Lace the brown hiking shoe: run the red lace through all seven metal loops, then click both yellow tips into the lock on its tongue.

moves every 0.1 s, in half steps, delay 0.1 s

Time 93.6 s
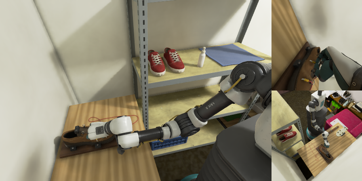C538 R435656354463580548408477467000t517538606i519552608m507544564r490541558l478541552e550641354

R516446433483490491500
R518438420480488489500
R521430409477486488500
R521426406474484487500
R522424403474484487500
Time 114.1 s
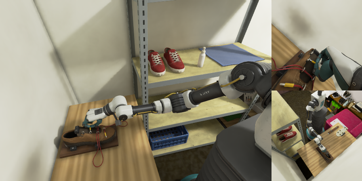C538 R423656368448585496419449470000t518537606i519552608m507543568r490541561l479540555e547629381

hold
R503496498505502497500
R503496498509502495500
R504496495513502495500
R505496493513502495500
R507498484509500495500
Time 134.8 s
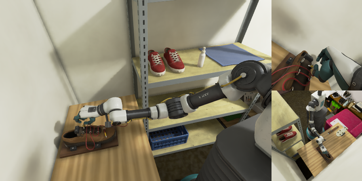C538 R414649370443582504418444488003t518534606i518560608m507543574r490540566l478539560e541630371

R506520487487510498500
R506524490487510498500
R503520494
R501518497496504500500
hold
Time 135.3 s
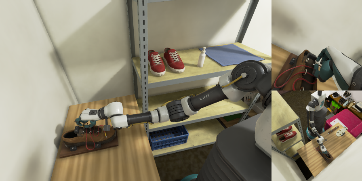C538 R415654368445583501417445499002t518534606i518560608m507543574r490540566l478539560e542631368

R503500498498502501500
hold
hold
hold
Rt500504500i501495500
hold
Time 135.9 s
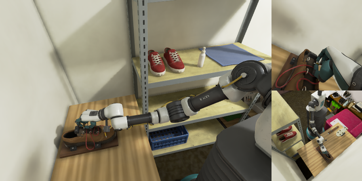C538 R415655368444583501417444501003t518534606i518560608m507543574r490540566l478539560e542632368

Ri500499500
Rt500502500i500502499
hold
Rt500502500i500501500
Rt500503500
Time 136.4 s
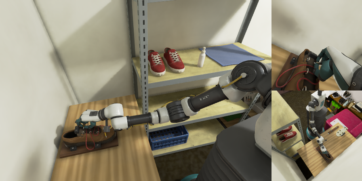C538 R415655368444583501417444501000t518538606i519559607m507543574r490540566l478539560e542632368

hold
Rt499504500
hold
Rt499503500
Rt500499499
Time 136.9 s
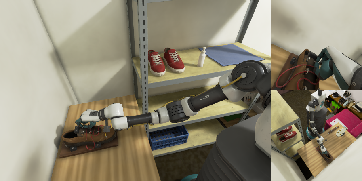C538 R415655368444583501417444501000t518541607i519559607m507543574r490540566l478539560e542632368

Rt500502498i500498499m500500499r500500499l501501499
Rt500503497i500496498m500500497r500500497l501500497
Rt500503498
R502496496501496497500m500500497r500500497l501500497
R504496491503490494500i500497499m500500497r500500497l501500497
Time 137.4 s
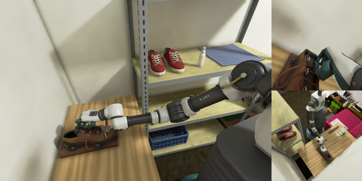C538 R415655368444583501417444501000t518542606i518559607m507543571r490540564l479539557e542632368

R507496484506482490500t500502499i500498499m500500497
R511498480506476487500m500500497r500501497l500501498
R516502479509470483500i500498500
R518504480509468483500
R517506485510470485500
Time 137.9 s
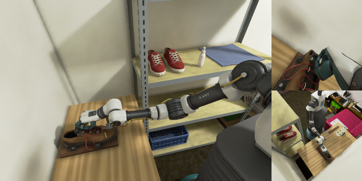C538 R417655364453588496413453483000t518542606i518559607m507544567r490541560l479540554e541630370

R512502488507476489500i500498499r500501500
R509498492t500500499m500500502r500500501l500500501
Rt500495500i500500499m499500505r500500504l500499504
Rt500493501i500501500m499500506r500499505l500499503
Rt500493501i500502500m500500502r500499505
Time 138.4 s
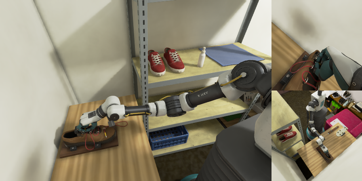C538 R419657362459591493414459470000t518539606i518558607m506543570r490541562l479539556e539628373

Rm500500502r500500502l500500502
R502494499500498500500m500500502r500500502
R502488499503492501500
R503484501507484500500l501500501
R501480502513476502500
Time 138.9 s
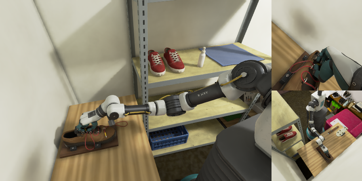C538 R419656362460591493415460466003t518534606i518560607m506543574r490540566l478539559e539627374

R500482504516468504500
R498484508517464506500l500500501
R497486511518462503500
R497486511518462503500
R499488510518462503500
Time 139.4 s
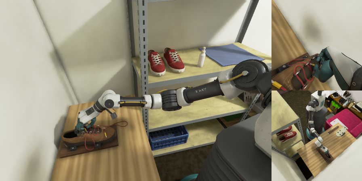C538 R418653364459591495429464439003t518534606i518560607m506543574r490540566l479539560e534621377

R499494510518464503500
R498496508516466504500
R498502501514474504500
R501506497508484502500
R502504496504492500500
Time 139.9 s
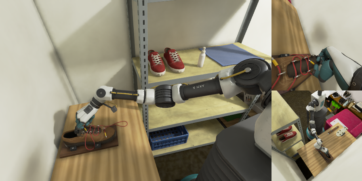C538 R417653366458590495449472419003t518534606i518560607m506543574r490540566l479539560e526612375

hold
hold
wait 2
R503500498497498506500
R502504499495496512500
R500508500493494516500
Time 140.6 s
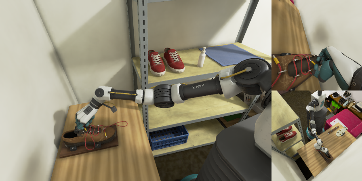C538 R417654366457590494452472417003t518534606i518560607m506543574r490540566l479539560e525611374

R498506501491494517500
R499502498493496511500
hold
hold
hold
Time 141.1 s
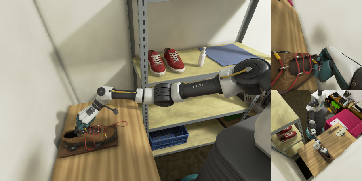C538 R415656366449585488458463417003t518534606i518560607m506543574r490540566l479539560e525610375

Rt499504500i500495500
hold
hold
Ri501495500
Rt500502500i501495500
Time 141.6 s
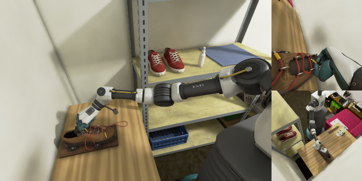C538 R415656366449585488458463417000t518536607i519556608m506543574r490540566l479539560e525610375

Rt500503500
Rt499500500i499500500
Rt499502498i500497498r500500499l500500499
Rt500504497i501495497m500500497r500500497l500500497
Rl501500497
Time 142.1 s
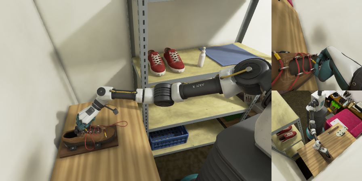C538 R415656366449585488458463417000t518536607i519553608m506543574r490540566l479539560e525610375

Rm500500497r500500497
Ri500497499m500500497r500500497l501501498
Rt500502499i500498499m500500497l500500498
Rm500500497r500501498l500501498
Rt499503499m500501498
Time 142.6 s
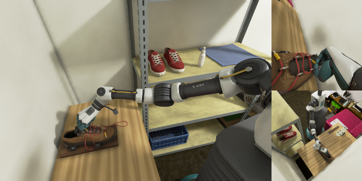C538 R415656366449585488458463417000t518537606i519551607m506543569r491540562l479540556e525610375

hold
R504490500
R504486500500502500500
R504484500497512499500
R504482500492524498500
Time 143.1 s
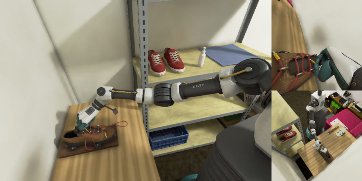C538 R415656366449585488458463417000t518537607i519551607m506544567r491541561l479540555e525610375

R503486501489534497500t499504498i500497499r499501499
R502488499489538497500t499503498i500498499
R502490499489540497500
R503492498487540498500m500500501
R503494498486540496500
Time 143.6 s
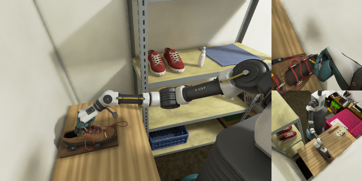C538 R415653367449586495437458435000t518537606i519551607m506544567r490542560l479540554e533619378

R503494498486540496500
R501492497487540498500
R502492496489540497500
R502492496492534498500
R502494499493526500500t500503499i500497499
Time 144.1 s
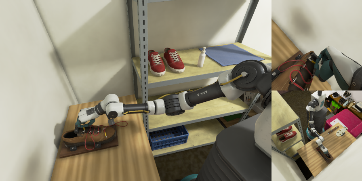C538 R415653367451587503418455464000t517537606i519551607m506544568r490542560l479540554e538626373

R503496501496514500500i500498499m500500499
hold
Rm500499500
Rm500500501
hold
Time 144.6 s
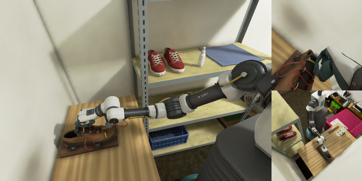C538 R415653367452587505415454476000t517538606i519551608m506544567r490542560l479540554e539628370

hold
hold
hold
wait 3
R500494500505504501500
R500494500514506504500
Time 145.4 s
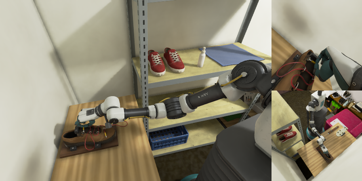C538 R415653367452587505415454475000t517538606i519551608m506544568r490542560l479540554e539628370

R500494496517508506500
R501496490517508506500
R504498484512506505500
R507498480
R509500476
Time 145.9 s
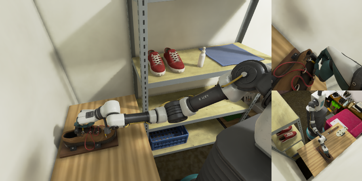C538 R415652366449584518415454475000t517538606i519551608m506544568r490542560l479540554e539630365

R509500476
R509502481
R506500487
R505498493
hold
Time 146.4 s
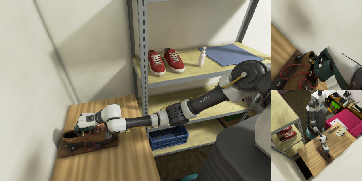C538 R416653361449584519415454475000t517538606i519551608m506544568r490542560l479540554e540632363

hold
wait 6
Rt500502499r500500501l500500501
Rt500500499i500502500m500500502r500500502l500500502
Rt500497500i499507500m500500505r500499505l500500503
Rt500496500i499509500m500500505l500500503
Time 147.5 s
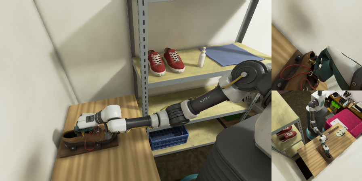C538 R416653361449584519415454475000t517538606i519552607m507544569r490541562l478540556e540632362

Ri499508500m500499503r500499503
Ri499504500m500500502r500500502
R502494499r500500501l500499501
R503488501
R502482499503502498500
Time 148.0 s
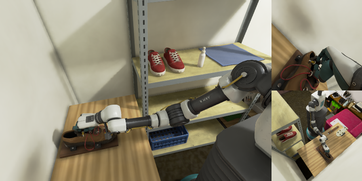C538 R416653361449584519415454475003t517534606i518561607m507543574r490540566l478540559e540632362

R502478496509504495500
R504478491514506492500l501500501
R505482488518508487500
R505488488518508487500
R504492491514506492500
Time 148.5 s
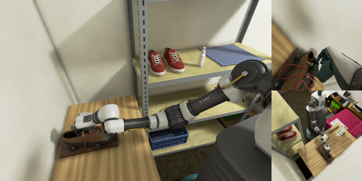C538 R416650360456585529411462475003t517534606i518561608m507544574r490541566l479539560e538631359

R504496495507504496500
hold
hold
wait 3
R502492496
R502488496498502497500
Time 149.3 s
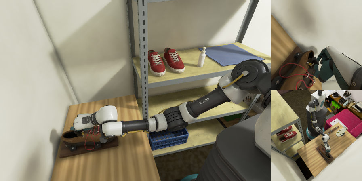C538 R417649360459585534409466475003t517534606i518561608m507544574r490541566l479539560e536631356

R503494494495502491500
R504506491493504488500
R505520488494504485500
R505524488492504486500
R502522492494504490500
